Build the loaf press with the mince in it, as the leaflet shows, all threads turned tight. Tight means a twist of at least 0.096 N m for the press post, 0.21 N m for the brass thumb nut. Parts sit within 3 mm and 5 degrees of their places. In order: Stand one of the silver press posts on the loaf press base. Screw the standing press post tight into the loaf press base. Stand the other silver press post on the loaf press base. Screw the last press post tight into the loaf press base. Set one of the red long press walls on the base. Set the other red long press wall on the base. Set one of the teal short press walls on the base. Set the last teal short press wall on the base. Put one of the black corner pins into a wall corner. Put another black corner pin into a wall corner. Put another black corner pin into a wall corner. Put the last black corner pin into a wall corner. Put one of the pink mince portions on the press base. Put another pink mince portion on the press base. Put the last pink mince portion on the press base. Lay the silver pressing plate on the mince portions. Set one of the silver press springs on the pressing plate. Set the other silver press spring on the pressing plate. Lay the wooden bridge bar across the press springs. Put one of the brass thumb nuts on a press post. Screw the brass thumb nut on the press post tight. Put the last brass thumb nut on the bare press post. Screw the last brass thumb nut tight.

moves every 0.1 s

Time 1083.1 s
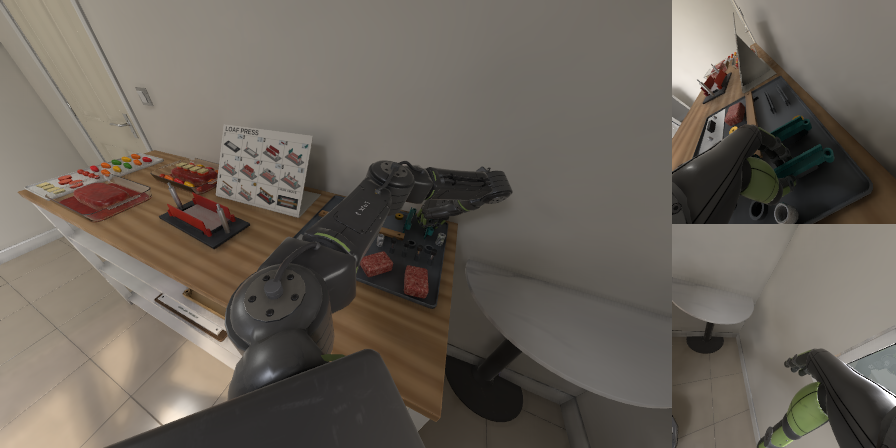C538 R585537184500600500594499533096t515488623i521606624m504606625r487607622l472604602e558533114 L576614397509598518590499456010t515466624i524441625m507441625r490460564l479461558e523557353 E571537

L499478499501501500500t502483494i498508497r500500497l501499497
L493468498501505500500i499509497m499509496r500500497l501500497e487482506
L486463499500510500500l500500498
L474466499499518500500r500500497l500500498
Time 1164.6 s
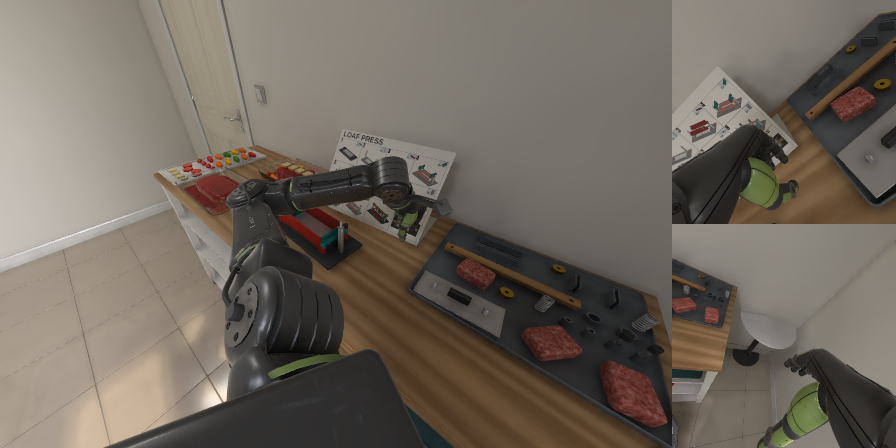C538 R585536184501600500594499533096t515488623i521606624m504606625r487607622l472604602e559533115 L548596364501600505429504430015t515474625i515432626m506457574r490460566l479461559e454570355 E571537

L552501467499499499500
L552501467
L552501468499499500500e564460507
L553501467e567468501
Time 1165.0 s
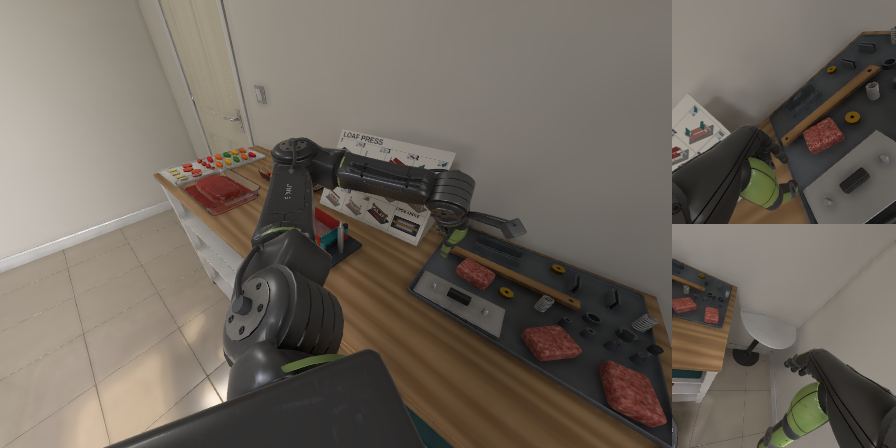C538 R585536184501600500594499533096t515488623i521606624m504606625r487607622l472604602e559533115 L570598350500600504430503429015t515474625i515432626m506456574r490460566l479461559e478549362 E571537

L553502466499499500500e567472494
L552501467499499499500e565476487
L551502467e561482483
L551502468499499499500e560488478
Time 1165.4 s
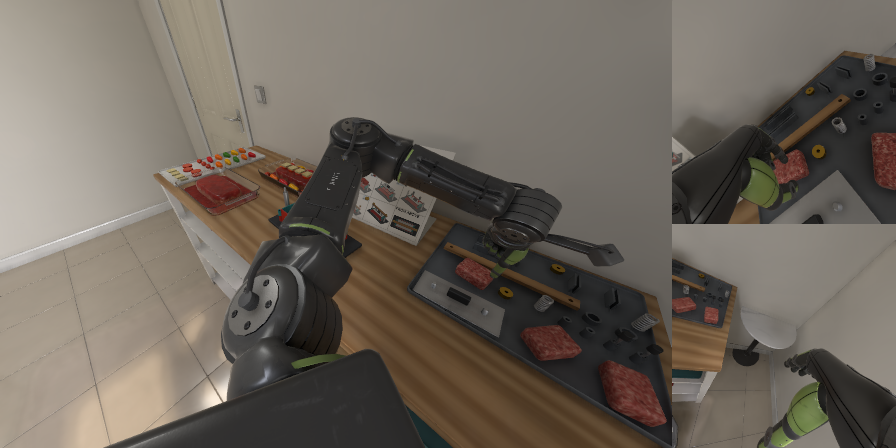C538 R585536184501600500594499533096t515488623i521606624m504606625r487607622l472604602e558533115 L593599336500600502431502428015t515474625i515432626m506456574r490460566l479461559e506539357 E571537

L551502468e558493474
L551502468e554497471
L550502468499500500500e551500467
L551502468499499500500
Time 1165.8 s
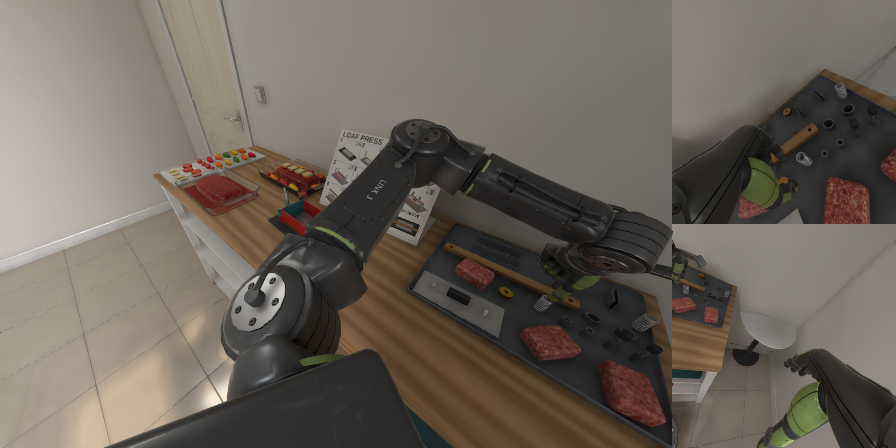C538 R585536184500600500594499533096t515488623i521606624m504606625r487607622l472604602e558533115 L615600322499600501432500427015t515474625i515432626m506456574r490460566l479461559e530537345 E571537

L549503469
L548503470500499499500
L545502472
L536501478
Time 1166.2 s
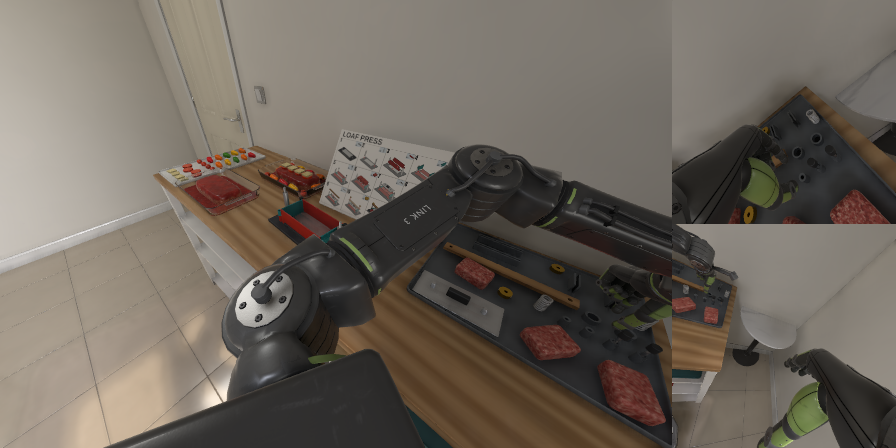C538 R584536184500600500594499533096t515488623i521606624m504606625r487607622l472604602e558533115 L636602309499600500433499426015t515474625i515432626m506456574r490460566l479461559e549541328 E571537

L525501485500500499500e519507471
L511499494
hold
hold
